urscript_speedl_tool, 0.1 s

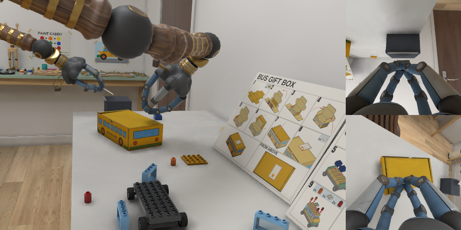R -67 242 1110, -63 77 10, 16 0 99, 5, tips 0 -12 177, 12 0 178, 1 12 178, -12 2 178. L -316 243 1494, 79 56 25, -59 59 56, 3, tips 0 9 178, 10 -2 179, -2 -13 177, -14 -1 176. Base. Camera 371, 1 23 97, 100 -6 0

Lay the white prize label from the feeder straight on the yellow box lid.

speedl(in_tool([0.000, 0.000, 0.000, 0.00, 0.00, 0.00]), a=5) # right
rq_move(253) # right
set_thumb([0.000, 0.000, 0.000]) # right
set_index([0.000, 0.000, 0.000]) # right
set_middle([0.000, 0.000, 0.000]) # right
set_ring([0.000, 0.000, 0.000]) # right
speedl(in_tool([0.000, 0.000, 0.000, 0.00, 0.00, 0.00]), a=5) # left
rq_move(255) # left
set_thumb([0.000, 0.000, 0.000]) # left
set_index([0.000, 0.000, 0.000]) # left
set_middle([0.001, -0.011, 0.012]) # left
set_ring([0.000, 0.000, 0.000]) # left
set_base([0.000, 0.000, 0.00])
